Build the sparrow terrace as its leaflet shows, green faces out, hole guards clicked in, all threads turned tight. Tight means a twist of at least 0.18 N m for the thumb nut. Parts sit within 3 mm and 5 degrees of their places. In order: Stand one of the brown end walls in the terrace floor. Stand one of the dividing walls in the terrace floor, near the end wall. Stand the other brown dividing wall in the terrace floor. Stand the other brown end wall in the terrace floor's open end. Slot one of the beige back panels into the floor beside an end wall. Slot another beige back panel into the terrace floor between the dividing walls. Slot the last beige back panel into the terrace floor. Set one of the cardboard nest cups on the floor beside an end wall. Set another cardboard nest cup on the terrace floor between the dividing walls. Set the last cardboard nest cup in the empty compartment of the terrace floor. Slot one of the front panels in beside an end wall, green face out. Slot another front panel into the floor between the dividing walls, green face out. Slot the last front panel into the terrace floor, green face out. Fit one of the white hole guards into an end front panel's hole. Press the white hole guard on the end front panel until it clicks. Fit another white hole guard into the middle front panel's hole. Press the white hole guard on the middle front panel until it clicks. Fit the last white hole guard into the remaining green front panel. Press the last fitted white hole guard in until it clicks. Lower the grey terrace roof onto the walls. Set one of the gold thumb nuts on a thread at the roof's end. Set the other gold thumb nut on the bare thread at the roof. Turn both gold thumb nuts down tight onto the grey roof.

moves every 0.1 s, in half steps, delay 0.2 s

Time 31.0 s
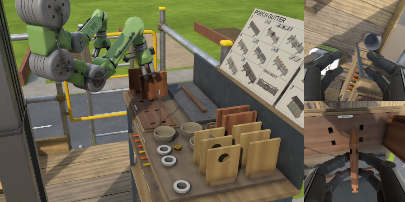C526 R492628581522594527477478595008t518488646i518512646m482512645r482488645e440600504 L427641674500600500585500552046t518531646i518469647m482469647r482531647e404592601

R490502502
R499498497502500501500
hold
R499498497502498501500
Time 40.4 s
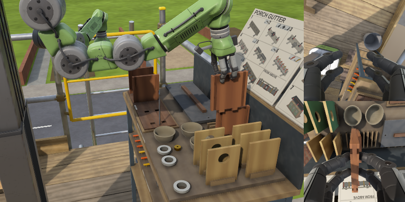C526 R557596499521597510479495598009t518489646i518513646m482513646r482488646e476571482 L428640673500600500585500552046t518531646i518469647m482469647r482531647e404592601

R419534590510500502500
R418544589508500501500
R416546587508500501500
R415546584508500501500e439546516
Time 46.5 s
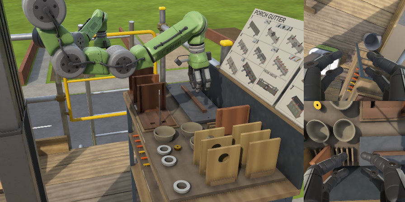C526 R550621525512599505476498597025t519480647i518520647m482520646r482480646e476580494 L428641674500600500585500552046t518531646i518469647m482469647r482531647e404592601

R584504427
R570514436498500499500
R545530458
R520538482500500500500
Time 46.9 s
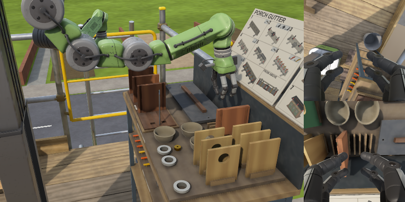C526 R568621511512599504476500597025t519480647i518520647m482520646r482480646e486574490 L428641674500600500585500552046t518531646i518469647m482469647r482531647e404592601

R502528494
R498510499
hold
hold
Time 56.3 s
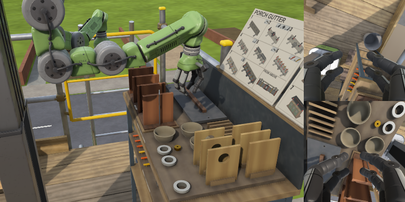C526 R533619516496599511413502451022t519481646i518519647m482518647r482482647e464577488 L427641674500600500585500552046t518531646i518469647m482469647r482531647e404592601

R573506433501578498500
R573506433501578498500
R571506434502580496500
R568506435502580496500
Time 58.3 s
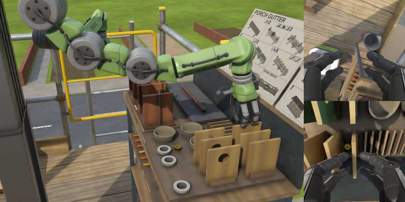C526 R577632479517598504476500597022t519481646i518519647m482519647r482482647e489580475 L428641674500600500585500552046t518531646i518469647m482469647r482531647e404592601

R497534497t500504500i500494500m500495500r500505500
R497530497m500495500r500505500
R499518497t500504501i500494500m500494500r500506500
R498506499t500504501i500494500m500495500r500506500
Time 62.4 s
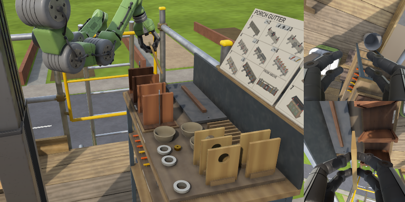C526 R494600601529592526407534483002t519491645i518509646m482509646r482491646e446581525 L427641674500600500585500552046t518531646i518469647m482469647r482531647e404592601

hold
Rt500535475i500450454r500549457
hold
hold
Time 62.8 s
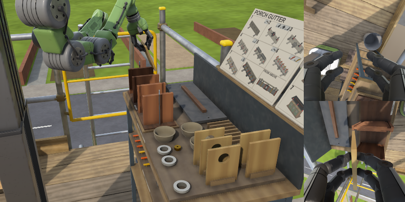C526 R489600606528592528409534478002t519491645i518509646m482509646r482491646e445581526 L428641674500600500585500552046t518531646i518469647m482469647r482531647e404592601

R497498497
R497496497
R498496495
hold
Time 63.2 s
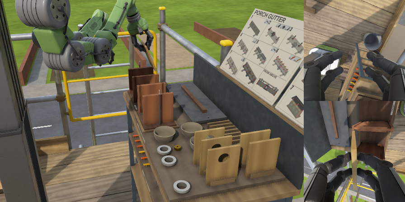C526 R489600605528592529409534478002t519491646i518509646m482509646r482491646e445581526 L428641674500600500585500552046t518531646i518469647m482469647r482531647e404592601

hold
hold
R498504499499500502500
R497510501
R497510501499500502500
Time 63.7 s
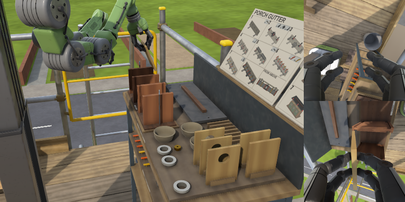C526 R489600605528592529409534478002t519491646i518509646m482509646r482491646e445581526 L428641674500600500585500552046t518531646i518469647m482469647r482531647e404592601

R498508499
R499508497
R498508495
R499504493
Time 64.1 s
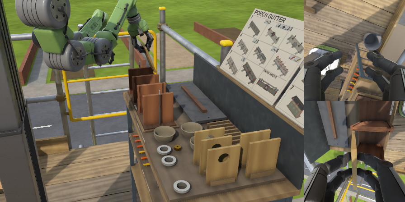C526 R489602606526592528408533478002t519491646i518509646m482509646r482491646e445582526 L428641674500600500585500552046t518531646i518469647m482469647r482531647e404592601

R499500493
R498498495498500499500
hold
R497500501496502498500
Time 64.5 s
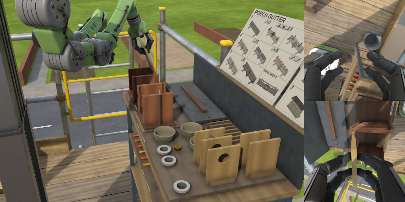C526 R489604605526592528408533478002t519491646i518509646m482509646r482491646e445583526 L428641674500600500585500552046t518531646i518469647m482469647r482531647e404592601

R497502503494502498500
R494500504496502498500
hold
R496498498499500502500
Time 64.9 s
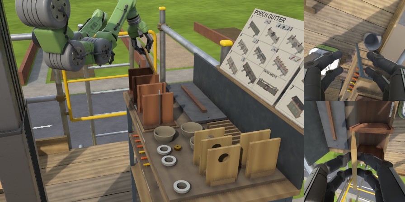C526 R489604606528593525408533478002t519491645i518509646m482509646r482491646e444581527 L428641674500600500585500552046t518531646i518469647m482469647r482531647e404592601

R497498497498500504500
R503496499498500510500
R511496500498500516500
R521496502494500524500
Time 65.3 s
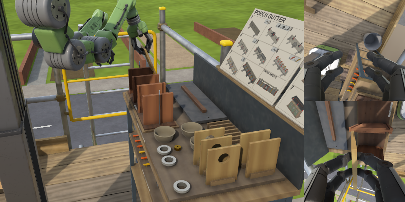C526 R489604606527593523408532478002t519491645i518509646m482509646r482491646e445581528 L428641674500600500585500552046t518531646i518469647m482469647r482531647e404592601

R527498503493500527500
R533500505495500528500
R533502505496500526500
R529504503495500522500
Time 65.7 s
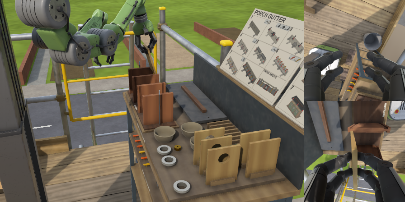C526 R494604608510598519404514477002t519491645i518509646m482509646r482491646e455571533 L428641674500600500585500552046t518531646i518469647m482469647r482531647e404592601

R523504501498500516500
R512498498499500508500
R502496496
hold
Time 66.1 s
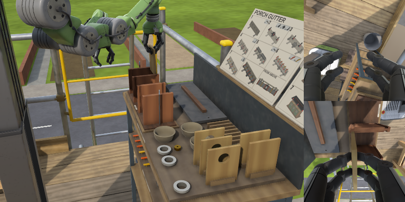C526 R499605609496599516403500477002t519491645i518509646m482509646r482491646e461565536 L428641674500600500585500552046t518531646i518469647m482469647r482531647e404592601

hold
hold
hold
hold
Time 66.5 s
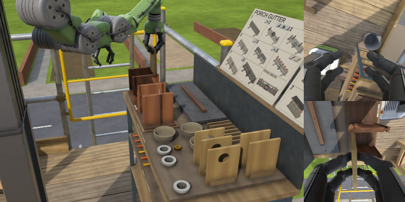C526 R499605609495599516403499476002t519491645i518509646m482509646r482491646e462564536 L427641674500600500585500552046t518531646i518469647m482469647r482531647e404592601

R502498496
hold
hold
hold
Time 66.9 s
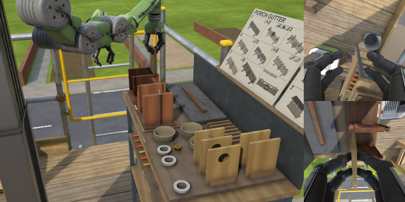C526 R500605609495599516403499477002t519491645i518509646m482509646r482491646e462564536 L428641674500600500585500552046t518531646i518469647m482469647r482531647e404592601

R497522497
R499548497
R499562497
R500562496e496524494
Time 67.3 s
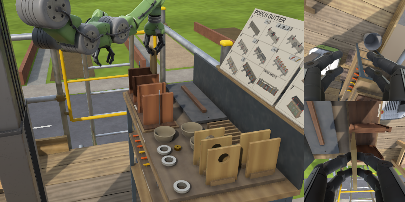C526 R499609609495599516403499477002t519491645i518509646m482509646r482491646e462565536 L427641674500600500585500552046t518531646i518469647m482469647r482531647e404592601

R498564495t500535476i500450453m500451455r500548458
R497564497
R497562497
R499554497
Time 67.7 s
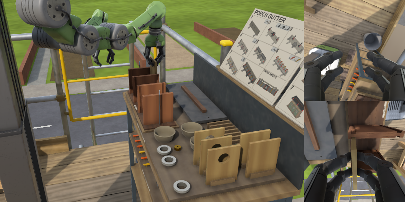C526 R500622609495599516403498477002t519491646i518509646m482509646r482491646e461570534 L428641674500600500585500552046t518531646i518469647m482469647r482531647e404591601

R500540496
R500526496
R497518497
R497514497
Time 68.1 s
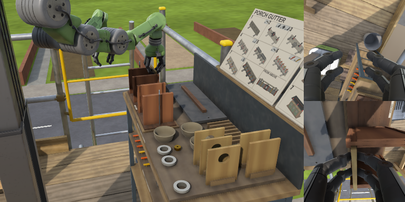C526 R500633609495599516403499477002t519491646i518509646m482509646r482491646e460575534 L428641674500600500585500552046t518531646i518469647m482469647r482531647e404591601

R497508497
R499500497
hold
hold
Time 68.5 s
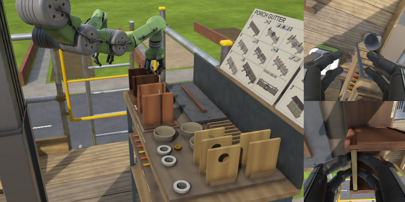C526 R500636609495599516403499477002t519491646i518509646m482509646r482491646e460576534 L428641674500600500585500552046t518531646i518469647m482469647r482531647e404591601

Rt500519490i500469481m500470482r500529483
R499496497t500499500i500499500m500499500r500501500
Ri500501500m500501500r500499500
R500490496t500499500i500501500m500501500
R500466496500502500500t500499499i500501499m500501499r500499499
R505440489501508503500t500498499i500501499m500501499r500499499
R521440465500518504500t500493500i500508499m500507499r500492500
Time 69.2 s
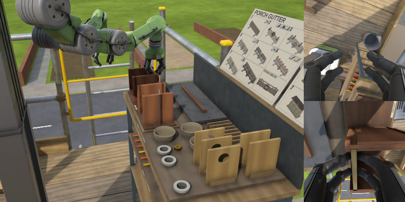C526 R500635609495599516403499477007t519488646i518511647m482512647r482489647e460575533 L428641674500600500585500552046t518531646i518469647m482469647r482531647e404591601

R542458435498528506500i500509500m500508500r500493501
R559478410494534508500i500507500m500506501
R570490395494536508500i500502500
R574498390495534507500r500499500
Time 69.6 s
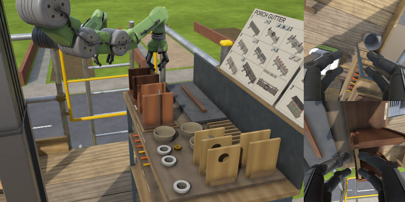C526 R506624600494598517400496492021t519482646i518518646m482518646r482483646e464576527 L427641674500600500585500552046t518531646i518469647m482469647r482531647e404591601

R573500387495532507500
R571500387496532505500
R569502386497534503500
R567502385497532503500
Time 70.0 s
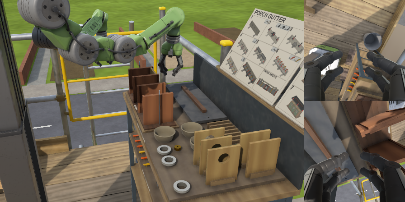C526 R520624580493599515401491514022t519481646i518519646m482519647r482482647e469578518 L428641674500600500585500552046t518531646i518469647m482469647r482531647e404591601

R565502384497532503500
R564500383497532501500
R564500382496532498500
R562500381496532498500
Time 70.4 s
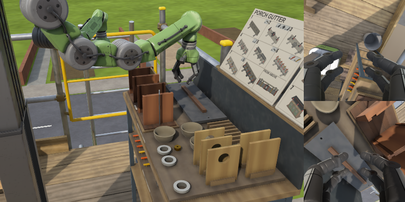C526 R537624553495599515409489540022t519481646i518519646m482519647r482481647e476581504 L427641674500600500585500552046t518531646i518469647m482469647r482531647e404591601

R559500384496532498500
R559498384496532498500
R558498381497532497500
R557496379498534495500
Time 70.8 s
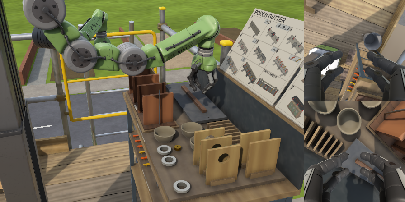C526 R549624531498599514419490558022t519481646i518519646m482519647r482481647e480581496 L428641674500600500585500552046t518531646i518469647m482469647r482531647e404591601

R554498380498534495500
R554496380498532495500
R552496379496532494500
R550498380497534492500
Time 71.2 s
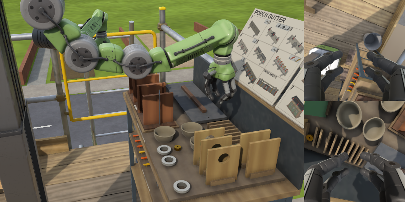C526 R564624503505599512438493578022t519481646i518519646m482519647r482481647e487579482 L428641674500600500585500552046t518531646i518469647m482469647r482531647e404591601

R547500381498534490500
R544506388496534490500
R538516403495534491500
R524532436498528495500
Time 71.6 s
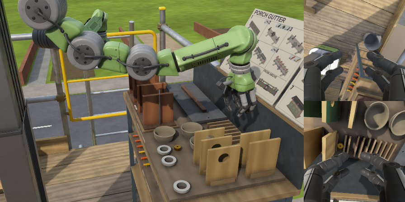C526 R574624481511599509456496590022t519481646i518519646m482519647r482481647e490576474 L428641674500600500585500552046t518531646i518469647m482469647r482531647e404591601

R511542468500518496500
R502530490499508497500
hold
hold
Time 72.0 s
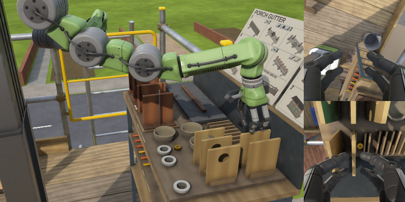C526 R580630466516599505475499597022t519481646i518519646m482519647r482481647e493575468 L428640673500600500585500552046t518531646i518469647m482469647r482531647e404591601

hold
hold
hold
hold
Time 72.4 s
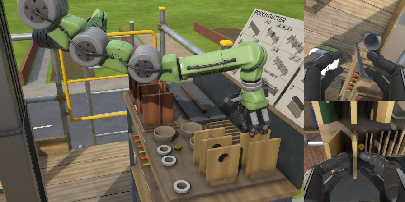C526 R580632466517599504476500597022t519481646i518519646m482519647r482481647e493576468 L428641674500600500585500552046t518531646i518469647m482469647r482531647e404591601

R496498500
hold
hold
hold
R498514499
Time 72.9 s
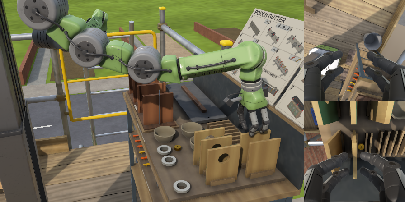C526 R580632466517599504476500597022t519481646i518519646m482519647r482481647e492576469 L428641673500600500585500552046t518531646i518469647m482469647r482531647e404591601

R498528499t500502501i500498501m500497500r500503500
R498534499t500504501i500496501m500494500r500505500
R498530499t500504500i500495500r500505500
R498516499t500506500i500494500m500494500r500505500
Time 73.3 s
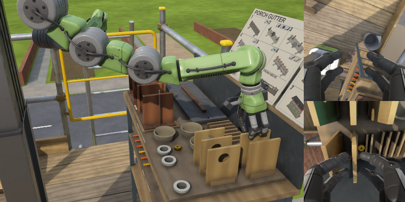C526 R580636466517599504476500597021t519482647i518519647m482518647r482482647e492577469 L428641673500600500585500552046t518531646i518469647m482469647r482531647e404591601

Rt500506500i500494500m500494500r500505500
Rt500505500i500494500m500494500r500505500
Rt500506500i500494500m500494500r500505500
Rt500508496i500489495m500489495r500511495
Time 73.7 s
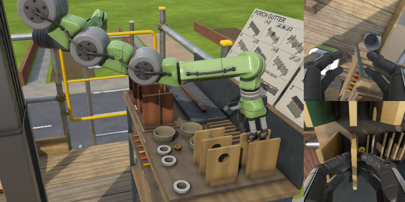C526 R580639466517599504476500597008t519489647i518512647m482512647r482488647e492577469 L428641673500600500585500552046t518531646i518469647m482469647r482531647e404591601

Rt500523487i500468480m500468480r500532480
R498500499t500534475i500453461m500453460r500546462
Rt500537472i500451455m500451454r500549456
Ri500451456m500451455r500548457
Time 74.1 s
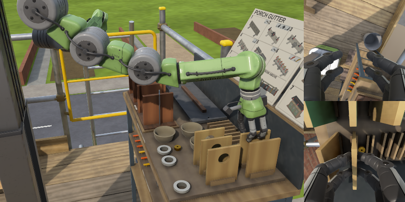C526 R580639466517599504476500597002t519491646i518510646m482509646r482491646e492578469 L428641673500600500585500552046t518531646i518469647m482469647r482531647e404591601

R496492498m500451456r500548458
R496466498
R497438501
R492424508499492497500
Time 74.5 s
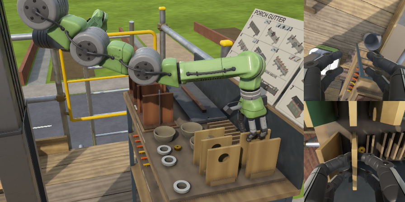C526 R580639466516599504476500597002t519492646i518510646m482509646r482491646e492578469 L428641673500600500585500552046t518531646i518469647m482469647r482531647e404591601

R484426522497482497500
R472440551493472497500
R459454583493462497500
R448468604493458497500
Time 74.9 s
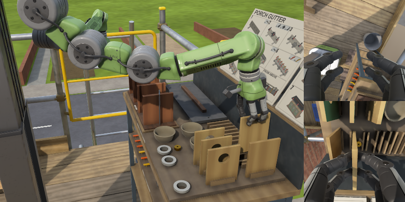C526 R579623469519598504468502595002t519492645i518510646m482509646r482491646e491576470 L428640673500600500585500552046t518531646i518469647m482469647r482531647e404591601

R439472611493458495500
R432476611493458495500
R428478606493460495500
R427480604493460495500
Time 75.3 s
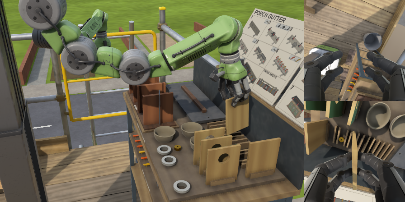C526 R568616491521598505442509581002t519492645i518510646m482509646r482491646e484582479 L428641674500600500585500552046t518531646i518469647m482469647r482531647e404591601

R425480603495460496500
R424478600495460496500
R422478600496460494500
R422478600496460494500
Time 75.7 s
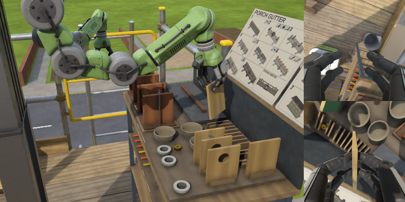C526 R552612513524597506422516560002t519492645i518510646m482509646r482491646e473586488 L428641674500600500585500552046t518531646i518469647m482469647r482531647e404591601

R420478599496460494500
R419476596499460493500
R418476594499462491500
R418476594501462492500
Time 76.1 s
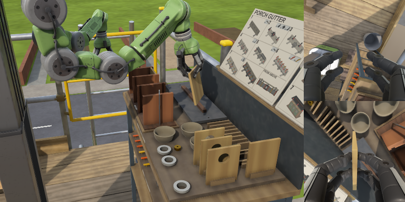C526 R536607534527596510409522535002t519492645i518510646m482509646r482491646e463588495 L428641674500600500585500552046t518531646i518469647m482469647r482531647e404591601

R419476592501462492500
R418476589501462492500e462488523 Le502502501
R414478588501462492500
R414486583501462492500
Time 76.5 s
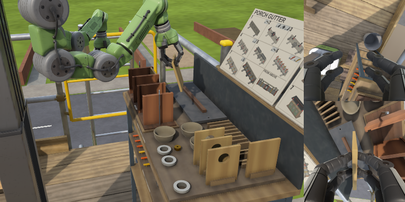C526 R516601558530594519405529505002t519492645i518510646m482509646r482491646e452587502 L428641674500600500585500552046t518531646i518469647m482469647r482531647e404592601

R418492578502464494500t499535474
R433496561502472496500
R453500541503482499500
R475502518503490499500
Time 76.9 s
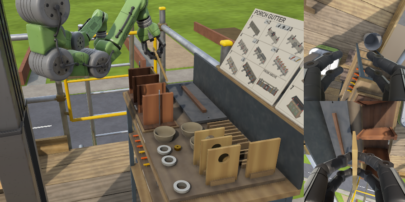C526 R501599573529592526407533483002t518492646i518510646m482509646r482491646e446587506 L427641674500600500585500552046t518531646i518469647m482469647r482531647e404592601

R492500503
hold
hold
hold
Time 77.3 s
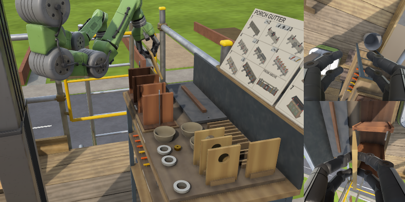C526 R496600578528592529409534477002t518492646i518510646m482509646r482491646e444588507 L428641674500600500585500552046t518531646i518469647m482469647r482531647e404592601

hold
R498504499499498502500
R498510499497496501500
R499510497
R499510497
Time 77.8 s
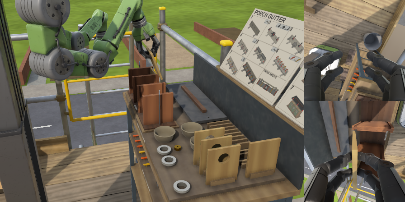C526 R496601578527592528409534476002t518492646i518510646m482509646r482491646e444588508 L427641674500600500585500552046t518531646i518469647m482469647r482531647e404592601

R499510497
R499508497
R498504495
R499500493
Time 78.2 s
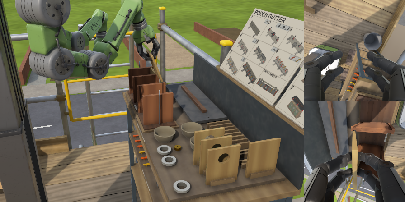C526 R497603578527592528409534475002t518492646i518510646m482509646r482491646e444589507 L428641674500600500585500552046t518531646i518469647m482469647r482531647e404592601

hold
R498498495498502499500
R498500499496502498500
R496500505494502500500
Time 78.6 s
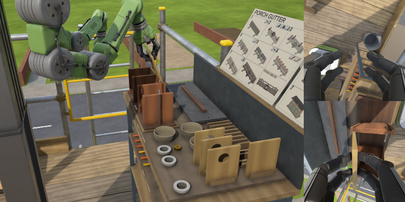C526 R497604577527592528409534476002t518492646i518510646m482509646r482491646e444589507 L428641674500600500585500552046t518531646i518469647m482469647r482531647e404592601

R496500505
R495500502
hold
R497498497498500504500
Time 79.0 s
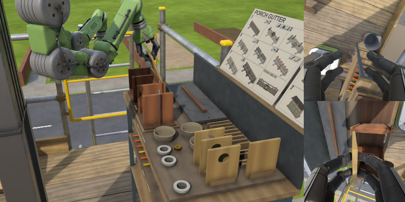C526 R496604578527593524409533476002t518492646i518510646m482509646r482491646e444588509 L428641674500600500585500552046t518531646i518469647m482469647r482531647e404592601

R503496497498500510500
R511496500498500516500
R521498502495500522500
R528498505493500527500
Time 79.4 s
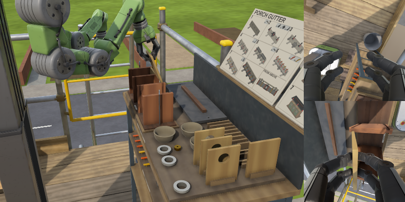C526 R497604579521595523407527475002t518492646i518510646m482509646r482491645e446585510 L428641674500600500585500552046t518531646i518469647m482469647r482531647e404592601

R533500505495500528500
R533504505496500526500
R529506503495500522500
R523504501496500516500
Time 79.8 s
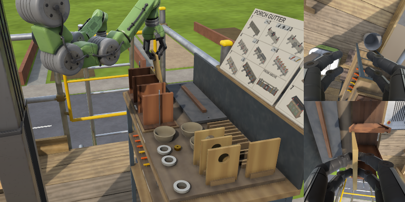C526 R502604580505598519404510474002t518492645i518510646m482509646r482491645e454578514 L428641674500600500585500552046t518531646i518469647m482469647r482531647e404592601

R512498498499500508500
R502496496
hold
hold
